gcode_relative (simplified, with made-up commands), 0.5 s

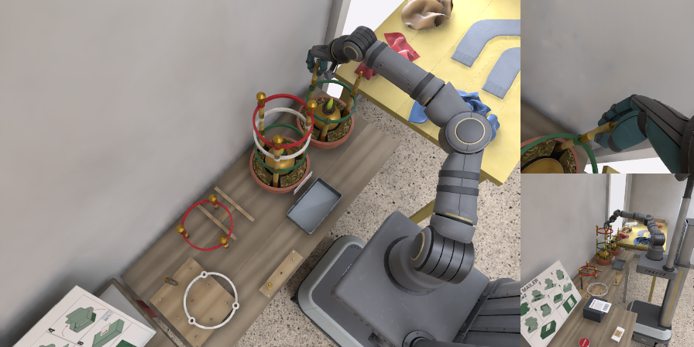R 594 -261 255, 0 1 -100, 98 -18 0, 9, tips 13 28 104, 20 50 105, 5 49 106. Base. Camera 255 350 1106, 27 -28 -92, -75 -66 -2

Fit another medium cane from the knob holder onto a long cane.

G91 G1 X3.2 Y1.1 Z-7.3 A-1.0 B-0.8 C-0.1 S0.0
